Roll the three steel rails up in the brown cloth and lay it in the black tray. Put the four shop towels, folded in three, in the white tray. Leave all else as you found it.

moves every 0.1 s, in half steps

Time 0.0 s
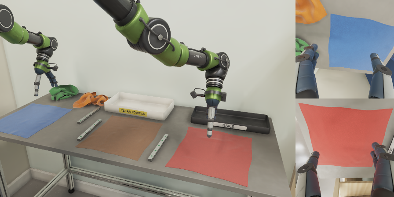C521 R562610463500600500527500596126t500425646i512574647m488574647e502521433 L367605558500600500473500404126t500575645i512426647m488426647e355513497

R497496498t500501500i500499500m500499500 L496496495
R490496493500496500500t500503501i500498501m500498501
R482496487500488500500t500511504i500492503m500492503
R470498479500480500500t500503500i500499500m500499500
R462500474500472500500t500511503i500492502m500492502
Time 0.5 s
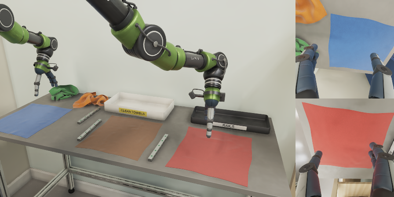C521 R560610462500600500521500598120t500432648i512569648m488569648e498525431 L367605558500600500473500404126t500575645i512426647m488426647e355513498

R457500470501468498500t500498497i500501498m500501498
R455500471500466500500t500499498i500498498m500498498
R451500469500464500500t500498497
R451498466500462500500t500502499i500497499m500497499
R447500463500460500500t500504500i500496500m500496500
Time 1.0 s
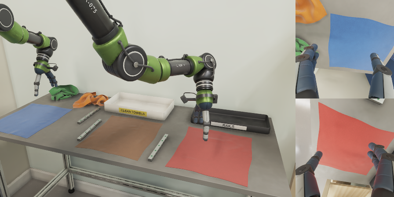C521 R552610456500600500498500600113t500434646i512565647m488565647e485538423 L367605558500600500473500404126t500575645i512426647m488426647e355512498

R446500462500458500500t500506500i500494500m500494500
R444500461500458500500i500495500m500495500
R444500461500456500500t500505500i500495500m500495500
R443500460500456500500t500504500i500495500m500495500
R444500458498454499500t500505500i500494500m500494500
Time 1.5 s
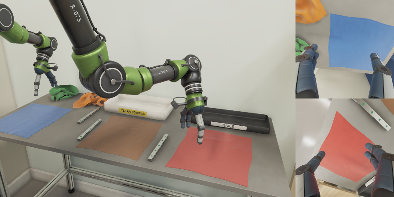C521 R542610449499600500469500595098t500442646i512557647m488557647e471547413 L367605558500600500473500404126t500575645i512426647m488426647e355512498

R442500457498454499500t500508500i500494500m500494500
R442500457500454500500t500510501i500492501m500492501
R442500457500454500500t500503500i500496500m500496500
R443500460501454498500t500505500i500495500m500495500
R444502461501456498500t500510500i500489500m500489500
